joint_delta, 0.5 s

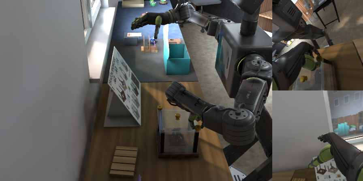R joints 95 59 -68 139 -140 67 -56, 455 -92 1278, 50 72 -47, 86 -36 35, 96, tips 15 -12 123, 21 106 124, 4 106 125, -13 107 122, -28 104 102. L joints 87 65 -97 127 121 -88 -99, 242 223 972, -1 -1 -100, 92 38 -1, 8, tips 10 -32 123, 20 -65 125, 7 -44 71, -10 -41 62, -22 -41 56. Torso joints 456. Camera 480 1144 1754, 1 -84 -54, -100 0 -2

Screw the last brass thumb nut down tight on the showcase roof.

L500499500500500500500496t492498500i507501500m500500500r500500500l500500500
